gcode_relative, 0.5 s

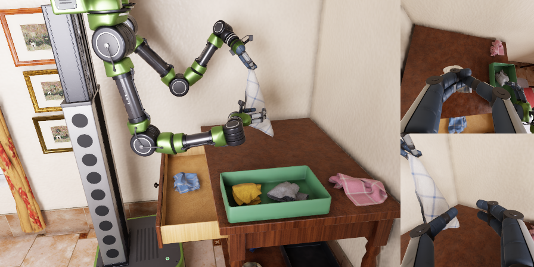R 617 -160 1054, 84 54 0, 54 -84 0, 34, tips 0 -26 145, 12 25 147, -12 25 146. L 661 48 1191, 55 -25 -80, -14 -97 20, 0, tips 0 0 139, 12 -1 142, -12 -8 145. Base. Camera 212 -1309 1542, 12 89 -43, 99 -16 -5

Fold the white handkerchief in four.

T1 G91 G1 X-0.7 Y0.0 Z0.4 A0.0 B0.0 C0.0 S34.4
T2 G91 G1 X-0.8 Y-0.2 Z0.3 A0.0 B0.1 C0.0 S0.0
M100 (base) 0.5 0.0 0.0
